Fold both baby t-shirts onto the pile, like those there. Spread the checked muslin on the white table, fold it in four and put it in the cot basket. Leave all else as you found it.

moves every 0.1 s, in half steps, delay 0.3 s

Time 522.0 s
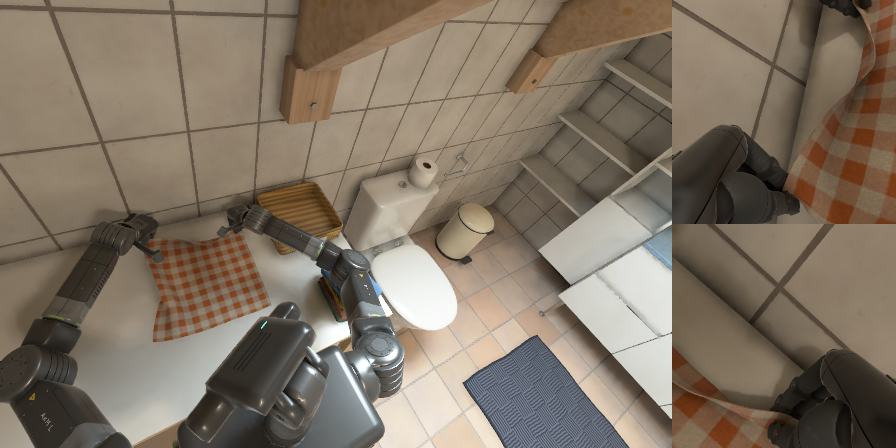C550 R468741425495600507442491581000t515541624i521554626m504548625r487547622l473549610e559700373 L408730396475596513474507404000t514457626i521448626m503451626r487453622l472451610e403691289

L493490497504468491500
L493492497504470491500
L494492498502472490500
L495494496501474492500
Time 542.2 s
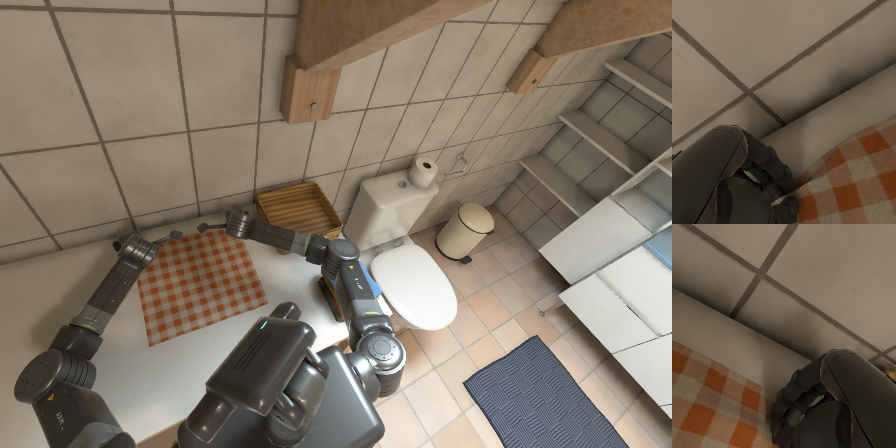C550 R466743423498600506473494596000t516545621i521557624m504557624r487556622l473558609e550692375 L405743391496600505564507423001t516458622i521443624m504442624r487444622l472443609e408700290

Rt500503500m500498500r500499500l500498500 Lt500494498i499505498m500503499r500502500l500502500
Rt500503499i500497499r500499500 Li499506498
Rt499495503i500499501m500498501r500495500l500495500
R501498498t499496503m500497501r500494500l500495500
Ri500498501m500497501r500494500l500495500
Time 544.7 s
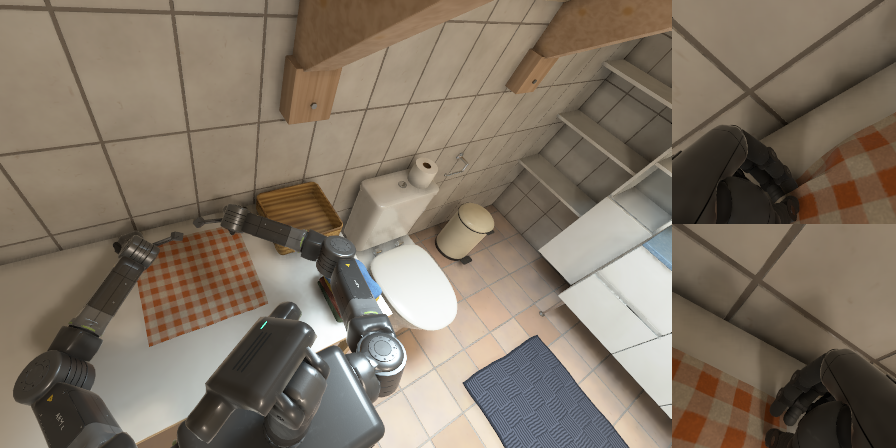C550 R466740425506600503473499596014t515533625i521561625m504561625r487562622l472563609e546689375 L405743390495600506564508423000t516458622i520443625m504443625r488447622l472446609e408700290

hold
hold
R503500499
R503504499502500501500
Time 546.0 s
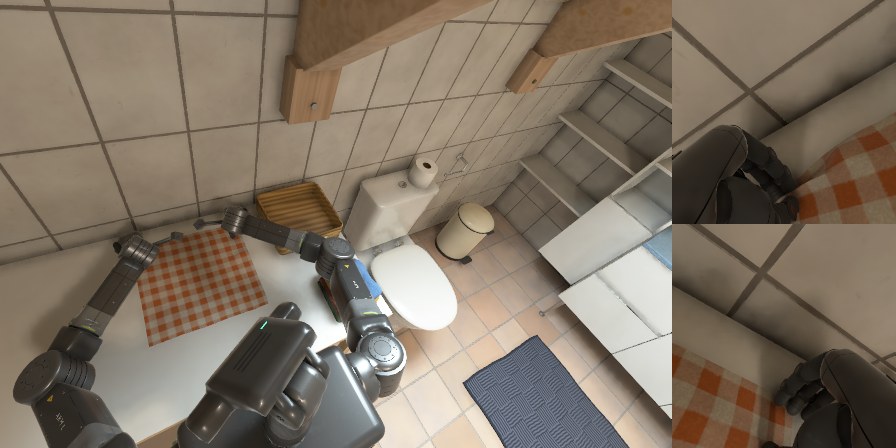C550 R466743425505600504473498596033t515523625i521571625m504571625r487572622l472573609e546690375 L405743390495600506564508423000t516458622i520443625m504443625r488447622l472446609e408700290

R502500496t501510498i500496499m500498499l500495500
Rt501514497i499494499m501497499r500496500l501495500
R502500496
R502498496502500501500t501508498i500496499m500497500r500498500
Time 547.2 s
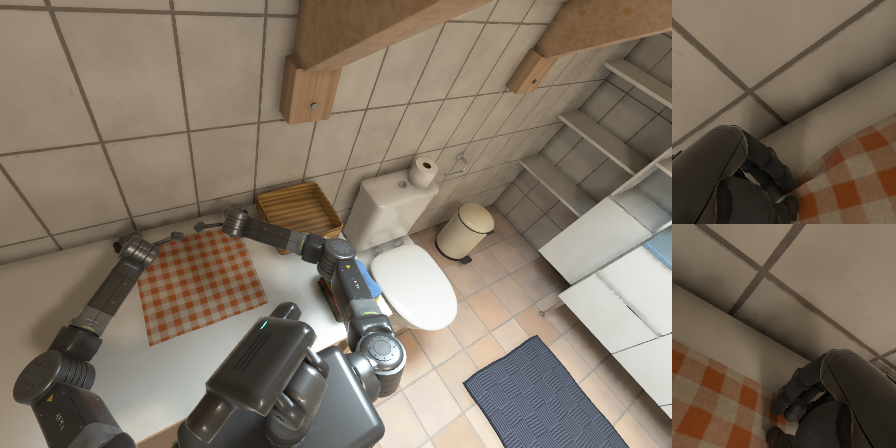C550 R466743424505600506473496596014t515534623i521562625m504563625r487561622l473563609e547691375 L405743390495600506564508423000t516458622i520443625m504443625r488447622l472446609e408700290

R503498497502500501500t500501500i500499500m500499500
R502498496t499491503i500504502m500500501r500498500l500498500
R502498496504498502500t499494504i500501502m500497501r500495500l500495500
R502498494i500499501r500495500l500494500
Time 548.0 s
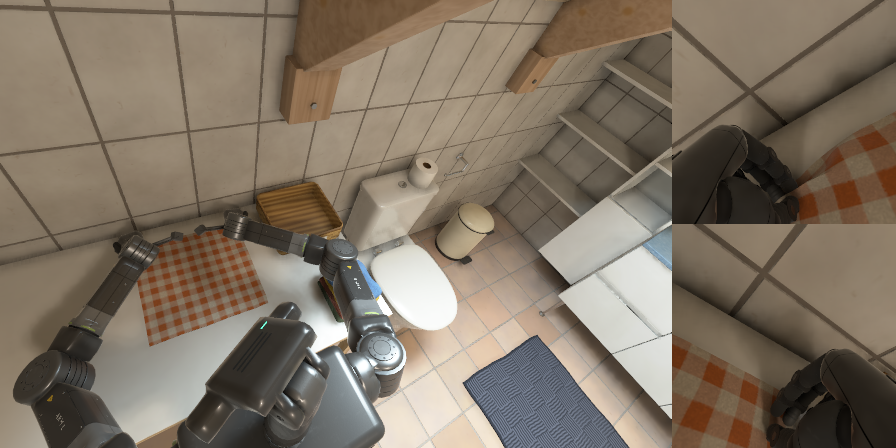C550 R466743423503600509472493596003t516540624i521558625m504558625r487553622l472555610e549692375 L405743390495600506564508423000t516458622i520443625m504443625r488447622l472446609e408700290

Rt500504500i500495500m500495500
Rt500504500i500494499m500495500
Rt500505500i500493499m500495500
Rt501504499i500495499m500498499
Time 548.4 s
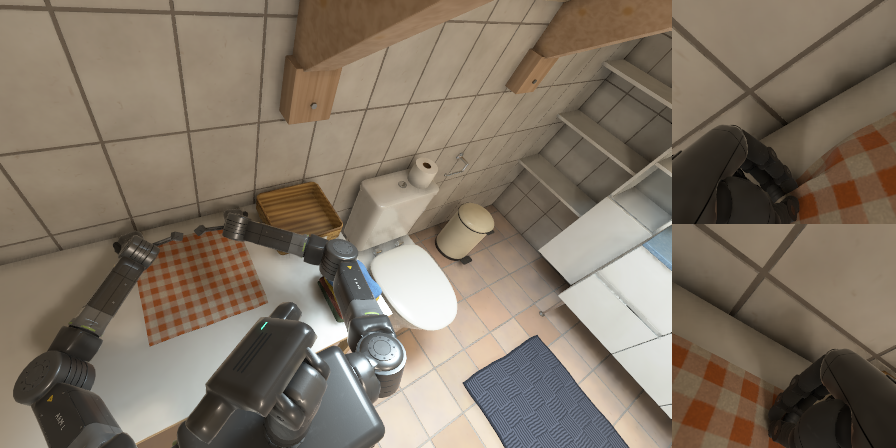C550 R466743423503600509473493596000t515543625i521554626m504552626r487548622l472549610e549692375 L405743390495600506564508423000t516458622i520443625m504443625r488447622l472446609e408700290

Rt501512496i499491497m500495498
Rt502517494i499488496m500494497
hold
Rt502517494
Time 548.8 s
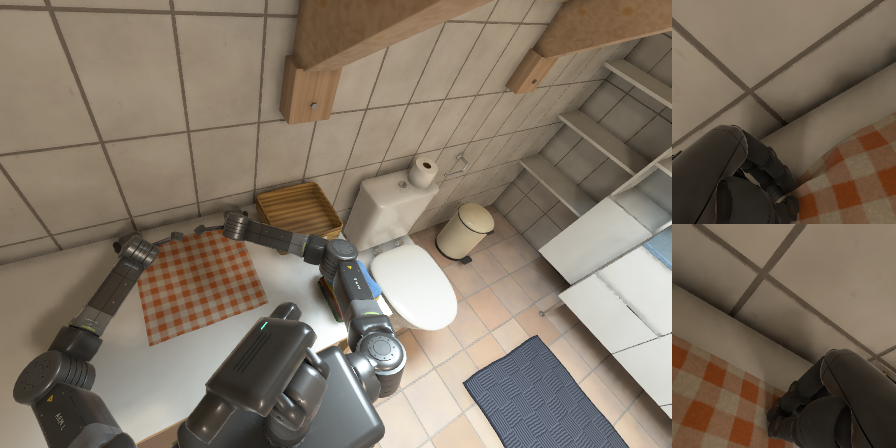C550 R466743423503600509473493596000t515543626i521552626m504550626r487547622l472549610e549692375 L405743390495600506564508423000t516458622i520443625m504443625r488447622l472446609e408700290

Rt502517494m501495497
Ri498490496
hold
Rm501495498
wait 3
R503496499
R503490499
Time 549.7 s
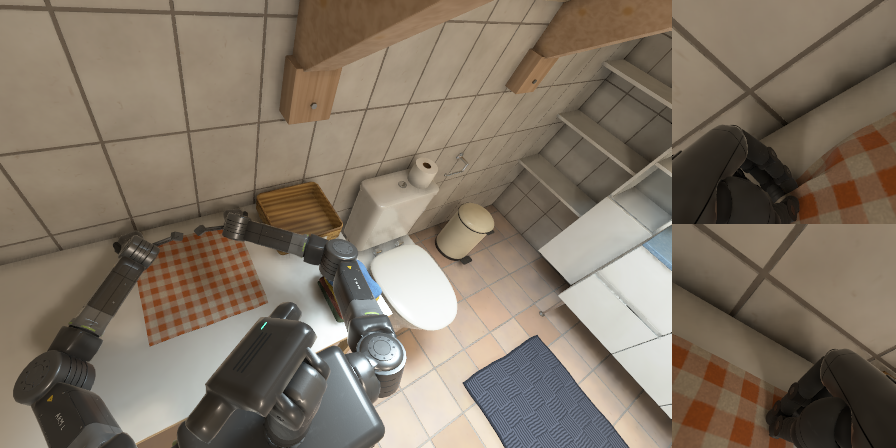C550 R466743423503600509473493596000t514544625i522550625m504548626r487547622l472549610e549692375 L405743390495600506564508423000t516458622i520443625m504443625r488447622l472446609e408700290

R501486498t502512496i499494498m500498498r500502500l500502500
R498486499t501506498i499496499m500499499r500501500
R500490500t501496499i500504500m500508501r500507500l500507500
R500492500499498502500t501499500i499499500m500501500r500501500l500502500
R502496501497494501500t501496499i500505500m500506500r500506500l499506500
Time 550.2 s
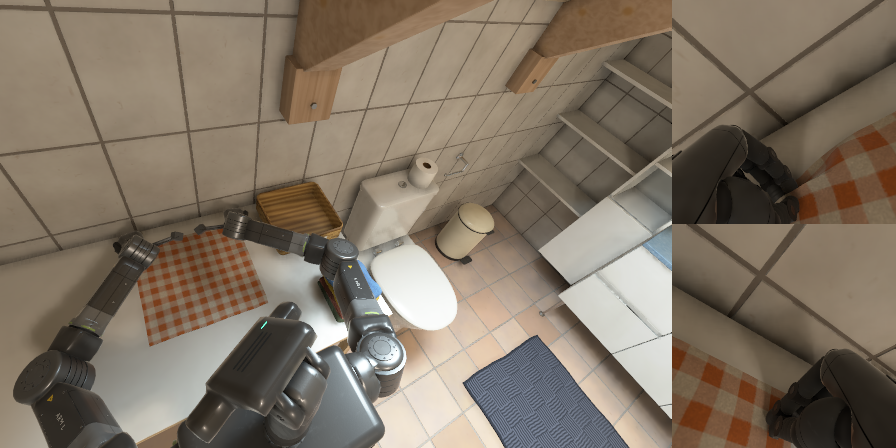C550 R466741423503600508473493596000t514543625i522550626m504548626r487548622l472549609e549691375 L405743390495600506564508423000t516458622i520443625m504443625r488447622l472446609e408700290

R502496501497494501500t501500499i500503500m500500499r500502500l500502500
R502496501497494501500t501495499i500507499m500507499r500507500l500506500
R502496501497494501500t500499500i500502500m500501500r500502500l501502500
R504498502498494499500t500494500i500506500m500506500r500506500l500506500
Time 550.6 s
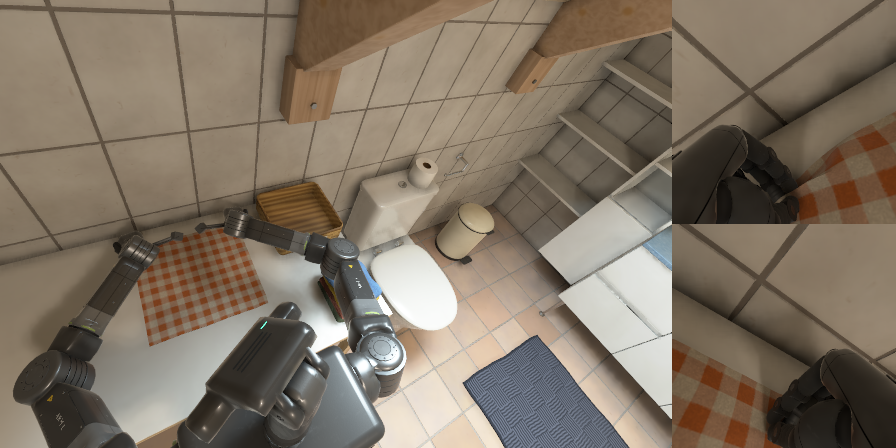C550 R466741423503600507470494595000t514540625i521552626m504553626r487553622l472555609e549691375 L405743390495600506564508423000t516458622i520443625m504443625r488447622l472446609e408700290

R504498502497494501500t500497500i500503500m500503500r500503500l500503500e503492503
R502498501497494501500t500492500i500508500m500508500r500508500l500507500
R501496503497496501500t500498500i500502500m500502500r500502500l500502500
R502498501496494500500t500494500i500506500m500506500r500506500l500506500
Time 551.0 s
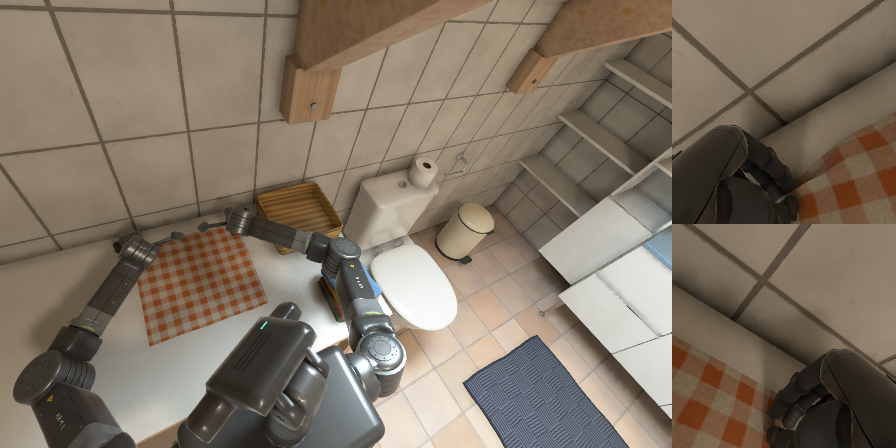C550 R466741424502600505466496594008t515535624i521558625m504558625r487559622l472561609e551690376 L405743390495600506564508423000t516458622i520443625m504443625r488447622l472446609e408700290

R502496501496494500500t500498500i500502500m500502500r500502500l500503500
R502498501497494501500t500493500i500507500m500507500r500507500l500508500
R500498500497496501500t500489500i500511500m500511500r500511500l501511500
R503500499498498499500t500484500i500515500m500515500r500515500l500513500
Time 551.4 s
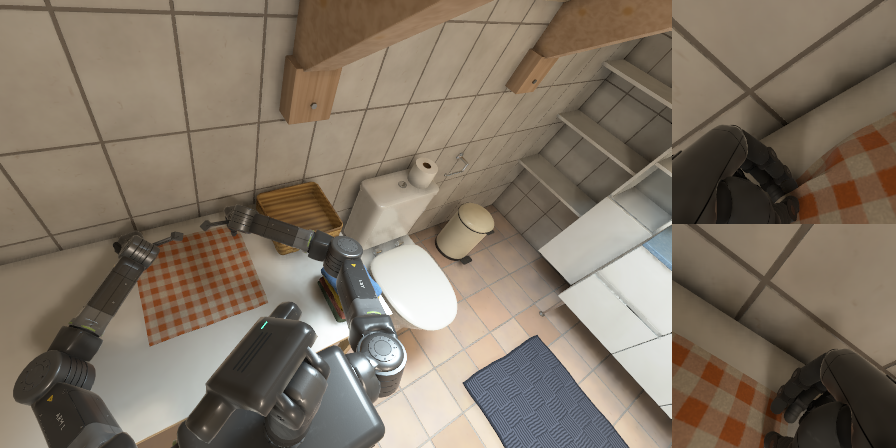C550 R467741424502600503462498593018t515531624i521563625m504563625r487564622l472565610e551689376 L405743390495600506564508423000t516458622i520443625m504443625r488447622l472445609e408700290

Rt500486500i500513500m500513500r500512500l500513499
R501500498r500508500
R501502498
R501504498
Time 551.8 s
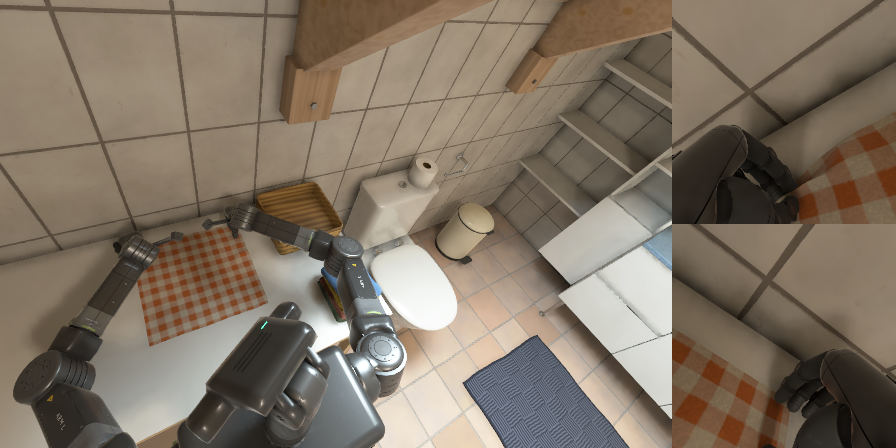C550 R467741424502600502460499592048t515515624i522579625m504579625r487579622l472580610e552689376 L405743390495600506564508423000t516458622i520443625m504443625r488447622l472445609e408700290

R501504498
hold
hold
hold
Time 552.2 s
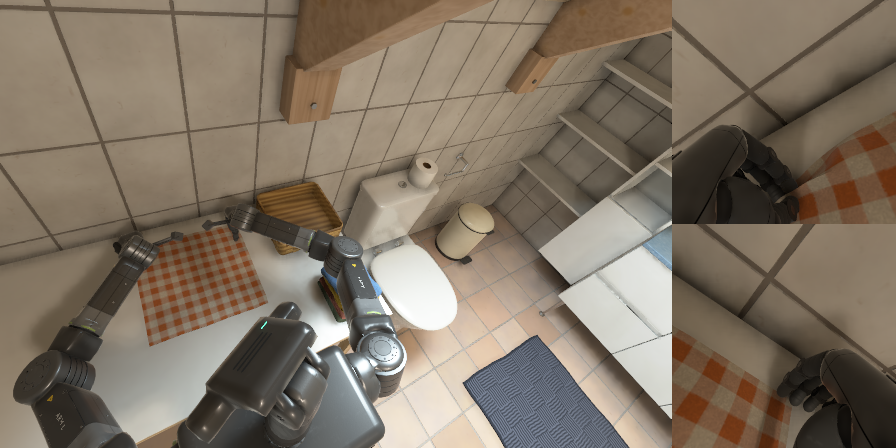C550 R467742424502600502460499592055t515511624i522582625m504582625r487583622l472585609e552690376 L405743390495600506564508423000t516458622i520443625m504443625r488447622l472446609e408700290

R500500500
R497504501
hold
R501502498
R503500499
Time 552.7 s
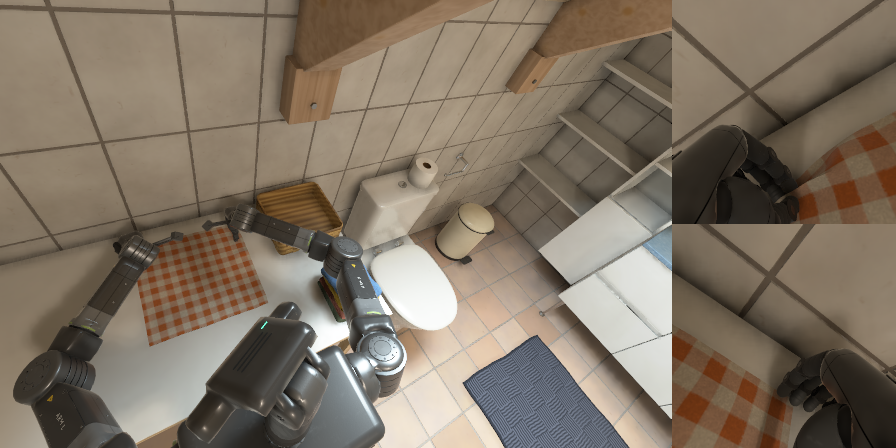C550 R467742425502600502460499592055t515511624i522582625m504582625r487583622l472585609e551690376 L405743390495600506564508423000t516458622i520443625m504443625r488447622l472446609e408700290

Rt500502500i499499500r500497500l500497500
Rm500499500r500498500l500498500
R502498496t500503500i500497500m500497500r500497500l500497500
R502500494t500505500i500498500m500499500r500495500l500495500
Rt501510499i500495499m500498499
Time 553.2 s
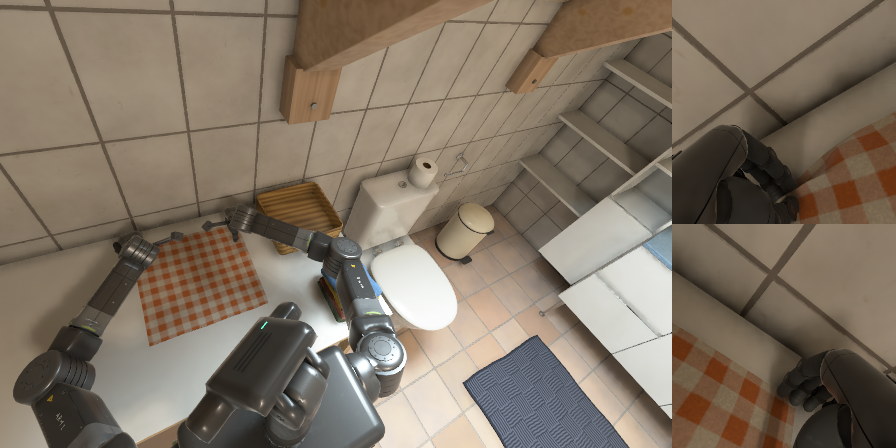C550 R466743425502600502460499592055t515512624i521582625m504582625r487582622l472584609e551690375 L405743390495600506564508423000t516458622i520443625m504443625r488447622l472446609e408700290

R502498494t501514498i500493499m500496499r500495500l500496500
R502500494502498501500t501513498m500495499l501497500
Rt500509499i500495500m500495500r500496500l501496500
R502498496t500506499i500495500m500495500r500496500l500496500
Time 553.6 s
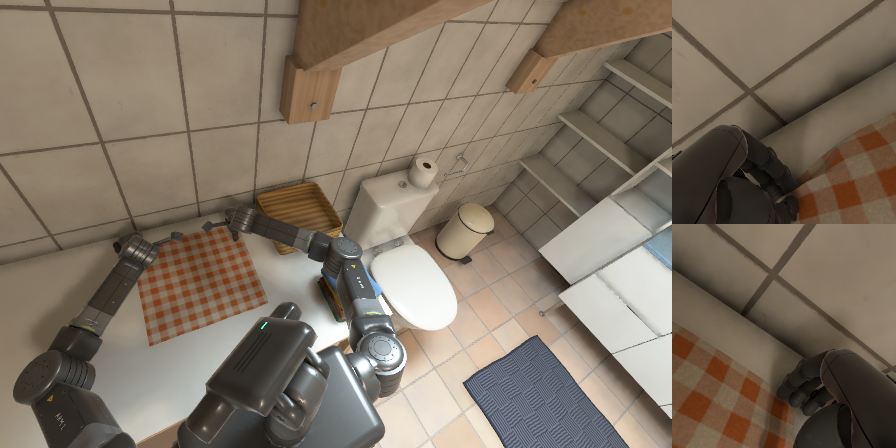C550 R467743424502600502460499592045t515518624i521577625m504580625r487577622l472578609e551690375 L405743390495600506564508423000t516458622i520443625m504443625r488447622l472446609e408700290

R503498497t500505499i500495500m500495500r500495500l500495500
R504498495t500504500i500495500r500495500l500496500
Rm500497500r500496500l500496500
R502498496t500499501r500496500l500497500
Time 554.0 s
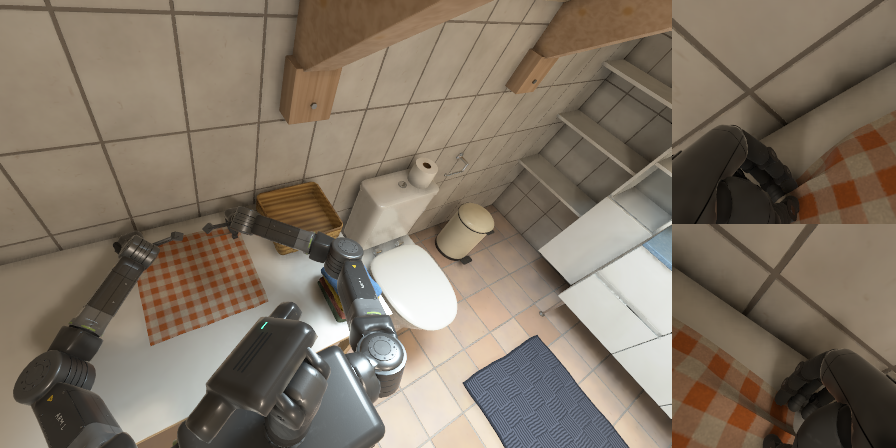C550 R467743424501600502459498591028t516529623i521571625m504574625r487572622l473574609e552691376 L405743390495600506564508423000t516458622i520443625m504443625r488447622l472446609e408700290

R502498496m500498500r500496500l500496500
Rt500497501
Rt500497501i500501501
Rt499497501m500499501r500499500l500498500
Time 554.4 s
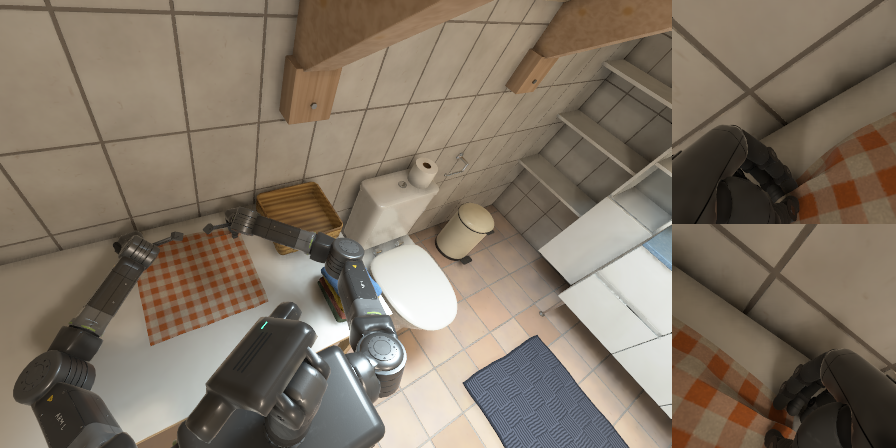C550 R467743423501600502459498591021t516533623i521567625m504570624r487567622l472569609e553691376 L405743390495600506564508423000t516458622i520443625m504443625r488447622l472446609e408700290

hold
Rr500498500
Ri500499500m500499500l500499500
Rt500498501i500501500r500501500l500501501
Ri501500500r500503500l500503500
R502500496502500501500i500501500r500505500l500504500
Rt500500501i500497500m500497500r500501500l500501500
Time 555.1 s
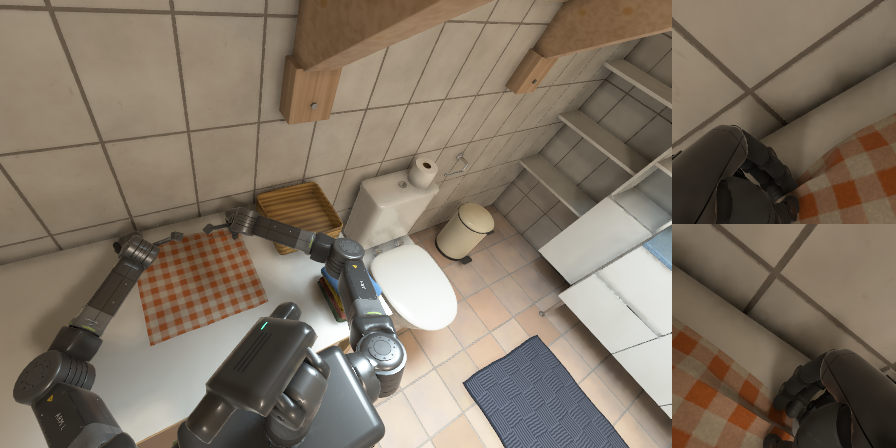C550 R467743423501600502459498591023t515529624i521567625m504567625r487563622l472565609e553691376 L405743390495600506564508423000t516458622i520443625m504443625r488447622l472446609e408700290

R502500496t500504499i500498499m500499499r500496500l500496500
R502500496t501509498i500495499m500497499
R502500496502502501500t501513496i500493498m500497499r500495500l500495500
hold
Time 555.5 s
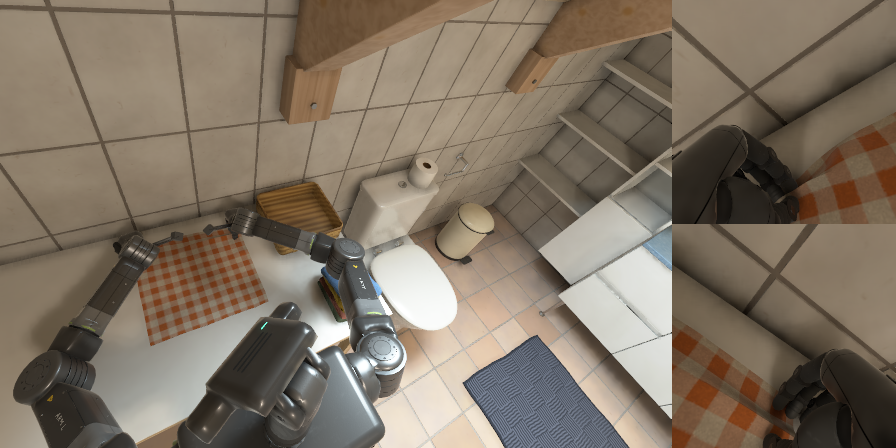C550 R467743423501600503459497591021t515530624i521566625m504566625r487566622l472568609e553691376 L405743390495600506564508423000t516458622i520443625m504443625r488447622l472446609e408700290

R502498496502500501500
R502496496504498502500m500498500
Rr500499500
R502498496504500502500t500501500l501499500
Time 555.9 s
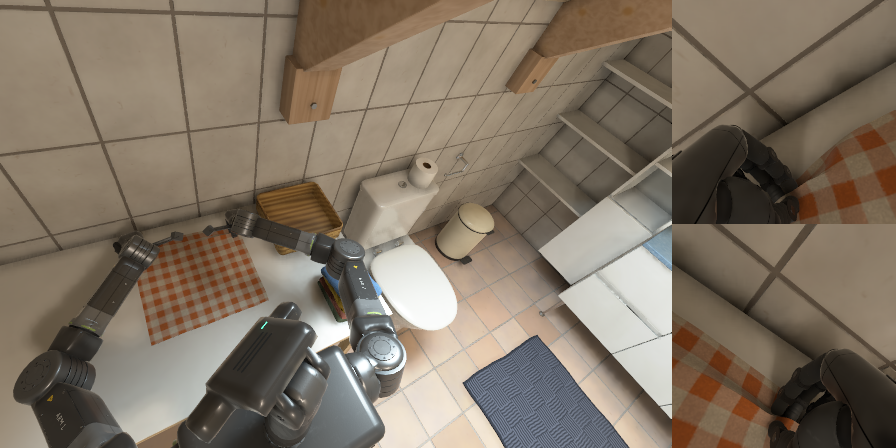C550 R467743422501600504460497592004t516542621i521559623m504563624r487560622l472562609e553691375 L405743390495600506564508423000t516458622i520443625m504443625r488447622l472446609e408700290

Ri500499500
R502498496504500502500t500502500m500499500r500499500
Ri500498500l500499500
Rr500499500
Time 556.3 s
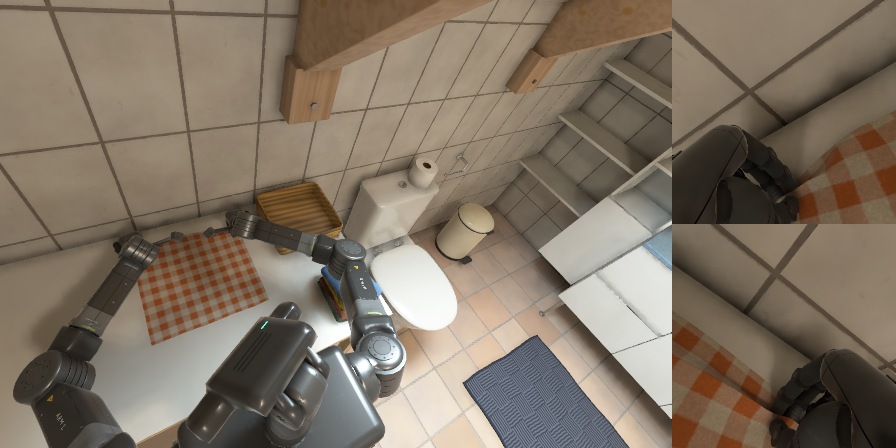C550 R468743422500600506460494591002t516543621i521558623m504561624r487559622l472561609e555692375 L405743390495600506564508423000t516458622i520443625m504443625r488447622l472446609e408700290

Rt500502500m500498500r500499500l500498500
Ri500498500r500499500
Rt500503499r500499500
Rt500503499i499496499m500498499r500498500l500499500
Rt500504499l500499500
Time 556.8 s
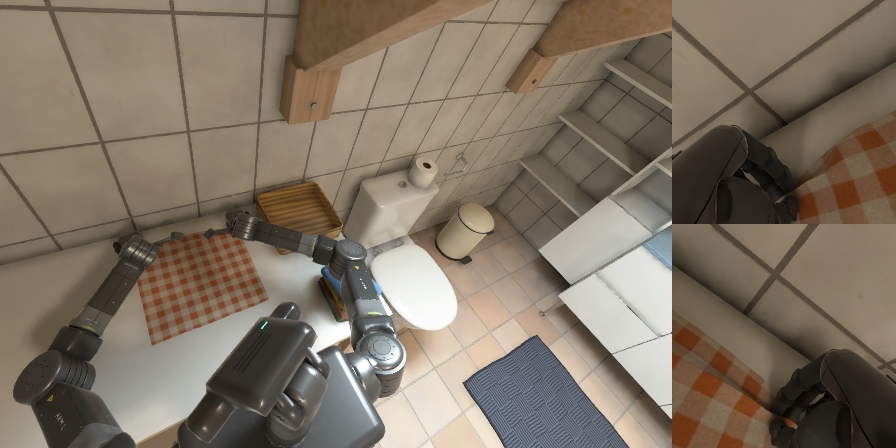C550 R468743422499600507459493591001t516543621i521558624m504561624r487558622l473560609e555692375 L405743390495600506564508423000t516458622i520443625m504443625r488447622l472446609e408700290

hold
Rl500499500
Ri500496499
Rm500498500r500499500
R503490499 L501490498
R503482497 L502480496
R504474495t501505499l500499500 L502468494
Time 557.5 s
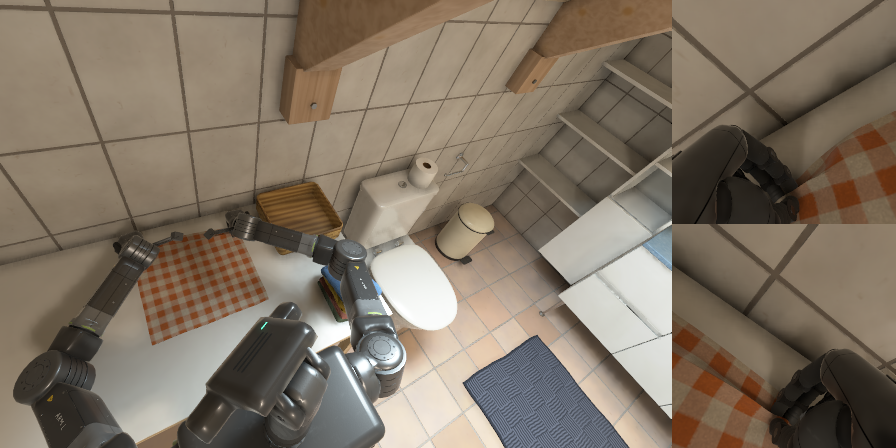C550 R468743422499600507459493591000t516544622i520558624m504559624r487556622l473558609e555692375 L405743390495600506564508423000t516458622i520443625m504443625r488447622l472446609e408700290

R503472493t501505498m501498499 L504464491
R504468491i500495498r500499500 L506462490e488484497
R506468490t500505498l500499500 L507462488e486484496
R506470490i500495499m500498500e510484506 L508462486502502501500e487486495
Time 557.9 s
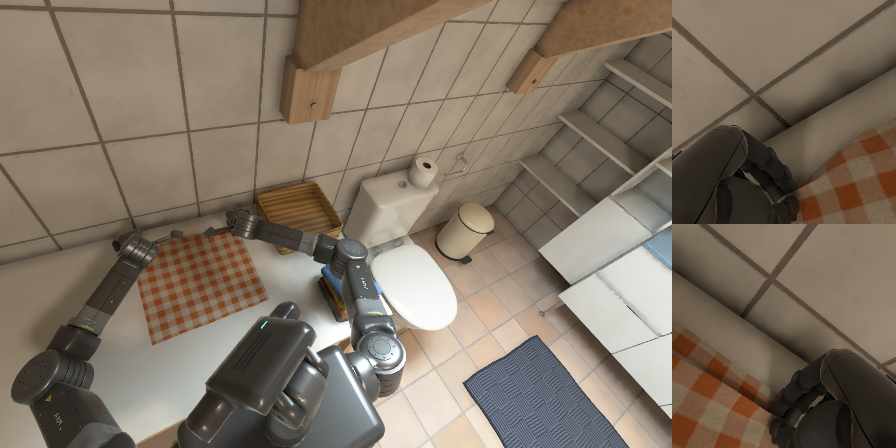C550 R468741422499600507460493591000t516543622i521558624m504559625r487555622l473557609e556691376 L405740390495600506564508423000t516458622i520443625m504443625r488447622l472446609e408699290

R507470488501500503500 L510462482
R509468484505498504500 L511462479506504502500
R512470481508496506500t500506498i500495498 L514464478507508505500
R513472479508496506500m500498499r500499500 L513466475508508506500
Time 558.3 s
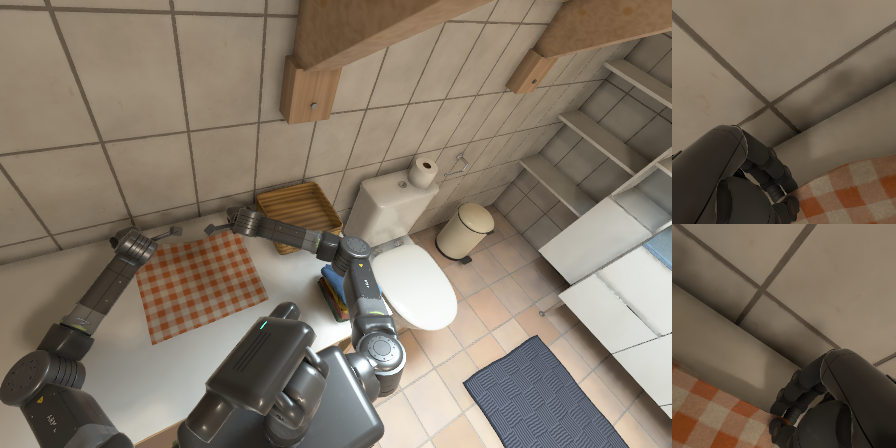C550 R469734420499600508459493591000t516544622i521558625m504558624r487554622l472556609e558688377 L406732387494600507563509423000t516458622i520443625m504443625r488447622l472446609e404696288

R513476479508496506500 L515470474508508506500
R513478479507496505500 L515474474507506503500
R513480479507496505500 L515476476506506502500
R512484481505498504500 L511478479506506502500
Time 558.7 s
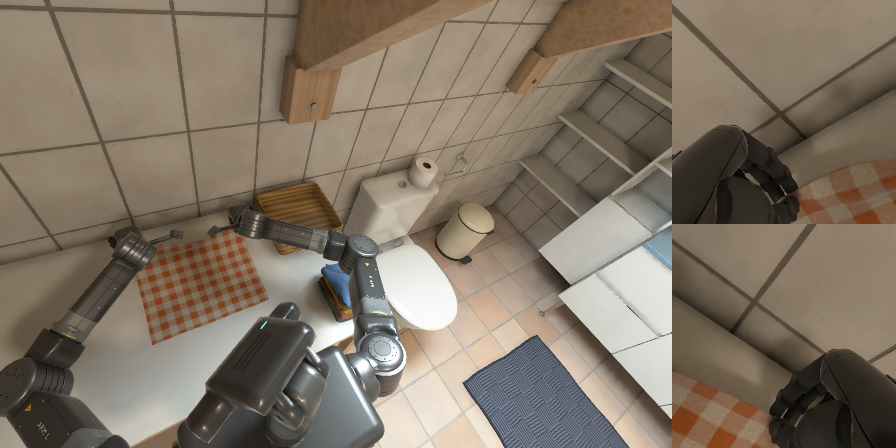C550 R471729417495599512458487590000t516544622i521557625m504557625r487554622l472556609e563687377 L408725384492599511560514421000t516458622i520443625m504443625r488447622l472446609e401695284

R510488482505498504500 L510482480505506504500
R505490489 L507490488
hold
L501498498
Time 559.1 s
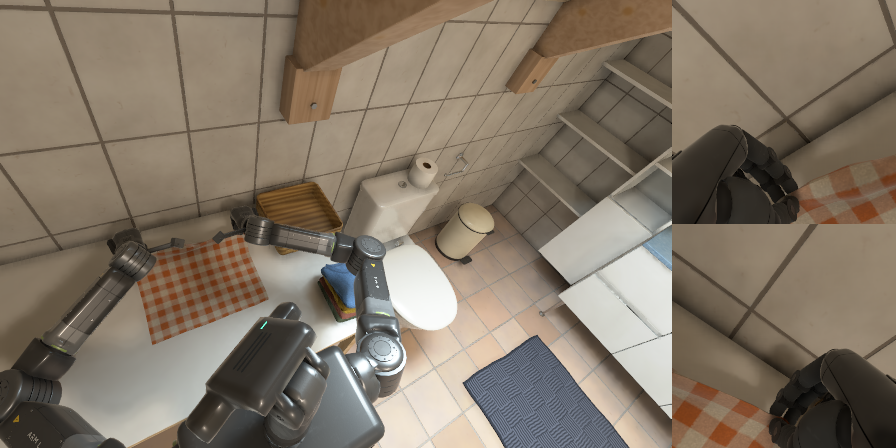C550 R473725413491598517456481588000t516544622i521558625m504557624r487553622l472556609e568687377 L411721379490598517556519419000t516458622i520443625m504443625r488447622l472446609e399696279

R501498498 L501498498
hold
hold
hold
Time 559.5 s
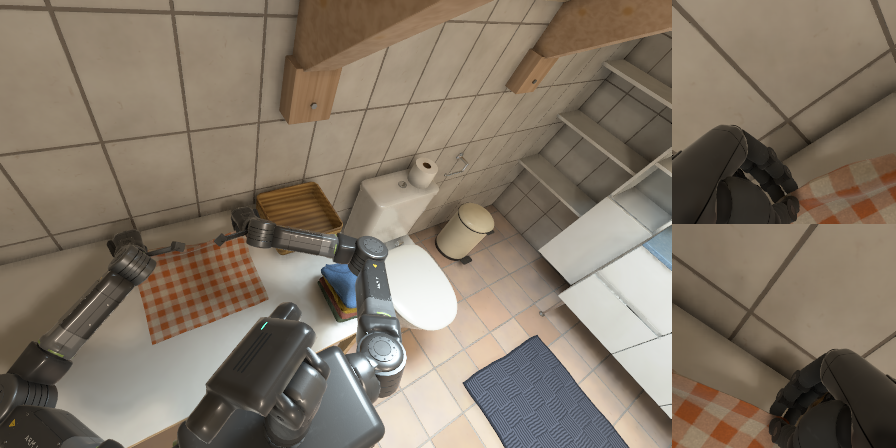C550 R474724412490598518456480588000t516544622i521558625m504557624r487553622l472556609e569687377 L412720378489598518554521419000t516458622i520443625m504443625r488447622l472446609e398696278

B498500500
B489500500
B474500500
B459500500
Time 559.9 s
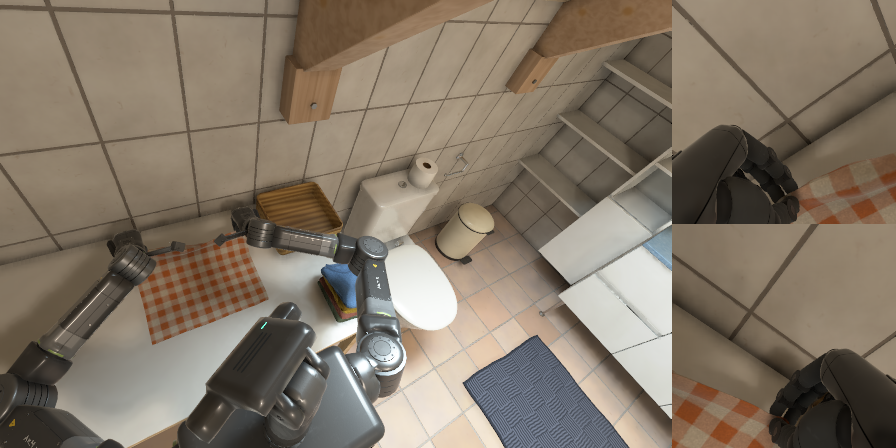C550 R474724412490598518456480588000t516544622i521558625m504557624r487553622l472556609e569687377 L412720377489598518554521419000t516458622i520443625m504443625r488447622l472446609e398696278

B449500500
B446500500
B452500500
B465500500
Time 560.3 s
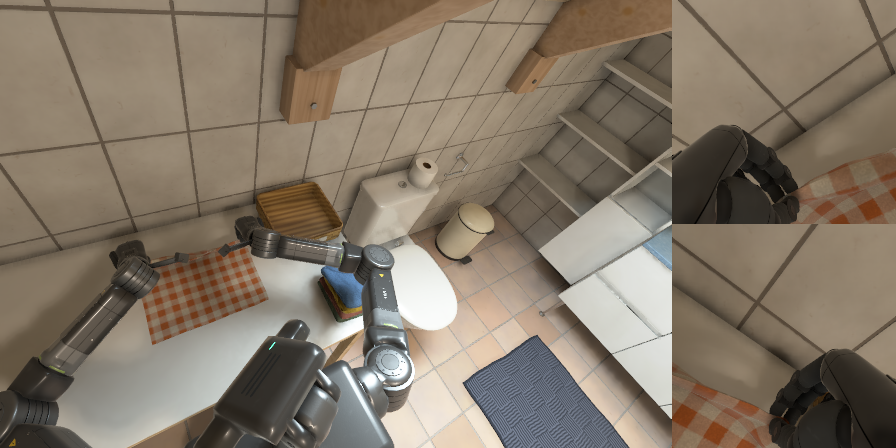C550 R479724402490598518456480588000t516544622i521558625m504557624r487553622l472556609e574687369 L418720367489598517554520418000t516458622i520443625m504443625r488447622l472446609e402695270

B481500500
hold
hold
hold
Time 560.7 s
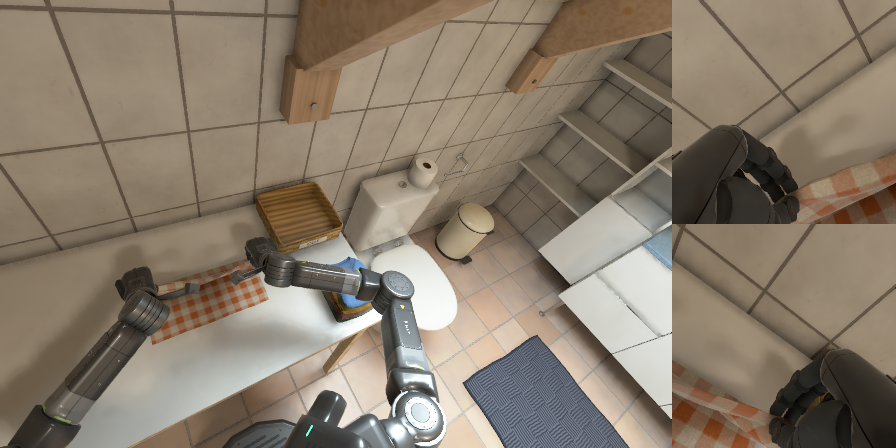C550 R489723385490598518456479587000t516544622i521558625m504557624r487553622l472556609e583687352 L427719350489598518554521419000t516458622i520443625m504443625r488447622l472446609e412696253

hold
hold
hold
hold
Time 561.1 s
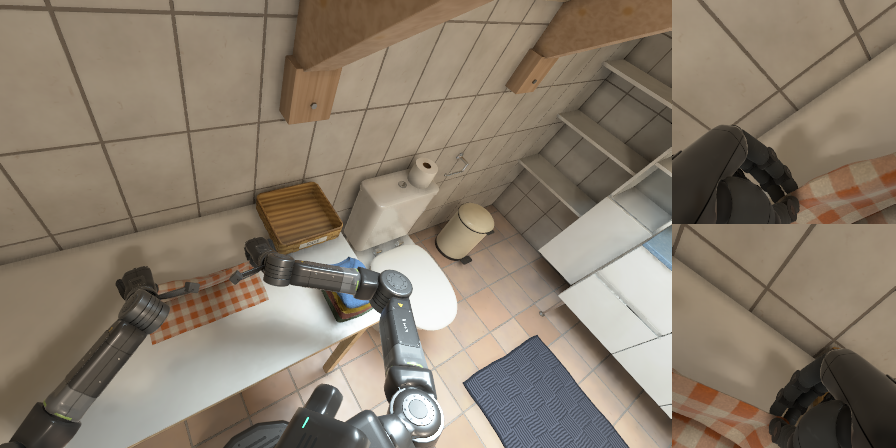C550 R488725386490598518456480588000t516544622i521558625m504557624r487553622l472556609e584687351 L426720352490598517554520418000t516458622i520443625m504443625r488447622l472446609e413696252

hold
hold
R501498498
hold
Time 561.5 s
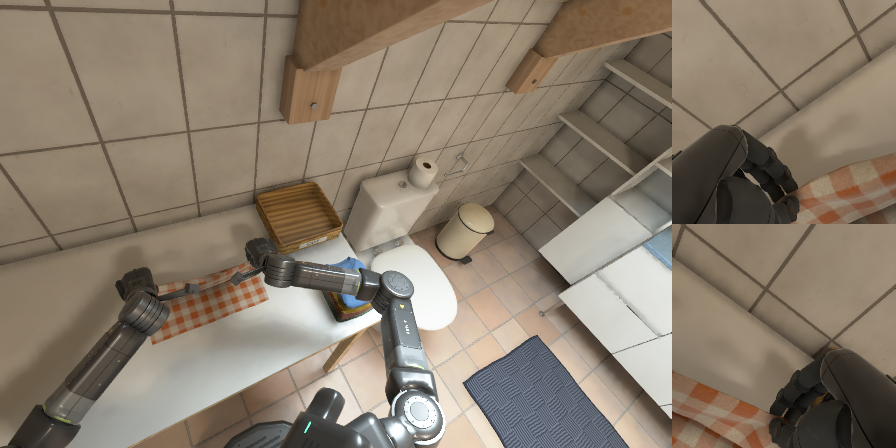C550 R489724385490598518456480588000t516544622i521558625m504557624r487553622l472556609e584687351 L427720351489598518554521419000t516458622i520443625m504443625r488447622l472446609e413695252

hold
hold
hold
hold
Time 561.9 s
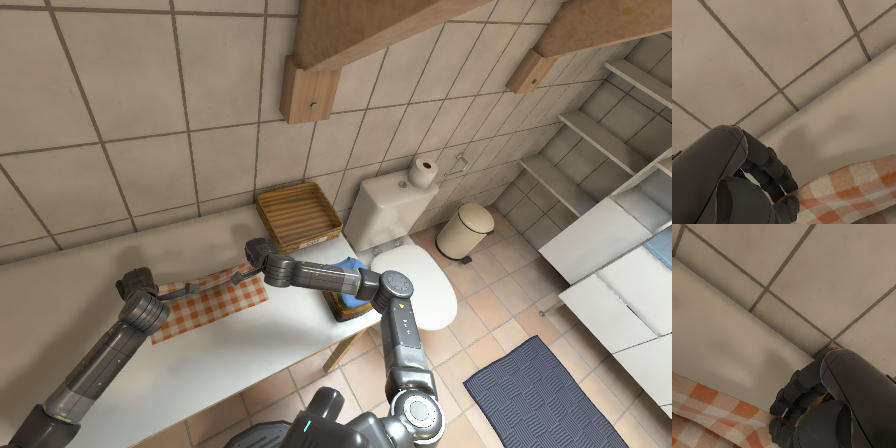C550 R489724385490598518456480588000t516544622i521558625m504557624r487553622l472556609e584687351 L427720351489598518554521419000t516458622i520443625m504443625r488447622l472446609e413696252

R499492502 L499492502
R498488506 L498484506
R496484509 L496478509
R494484510 L494478510
R492482514 L492478514
R490482518 L491478516
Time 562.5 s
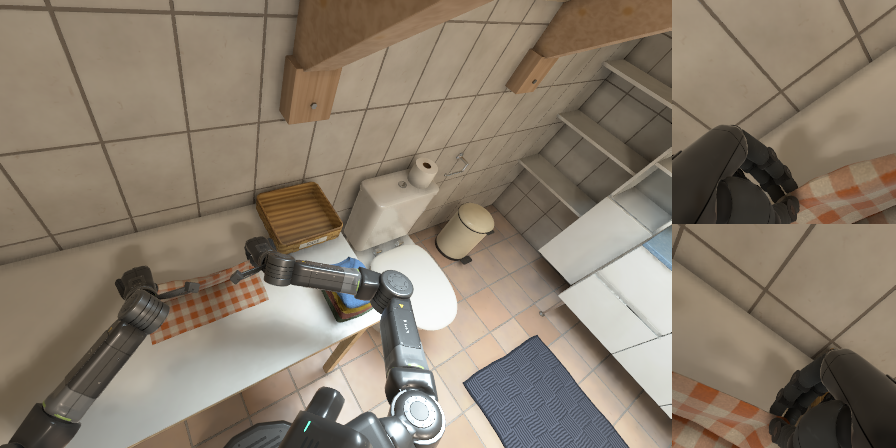C550 R488723386490598518456480588000t516544622i521558625m504557624r487553622l472556609e583687351 L426718352489598518554520418000t516458622i520443625m504443625r488447622l472446609e413694253

R489484521 L490480518
R489486521 L487482521
R488488523 L486486522
R487488527 L487486525
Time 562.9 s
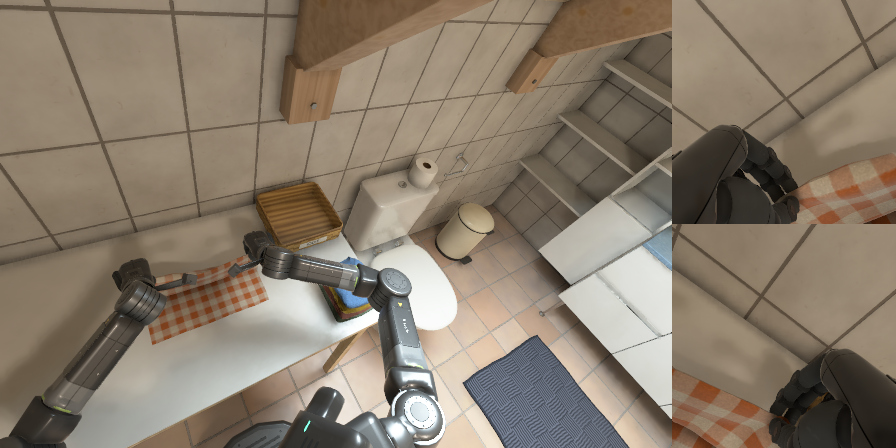C550 R486720389490598518456480588000t516544622i521558625m504557624r487553622l472556609e581685351 L425714355489598517554520418000t516458622i520443625m504443625r488447622l472446609e414693255

R485490526 L487488525
R485490524 L485490524
R486492522 L487492521
R488494519 L490494518
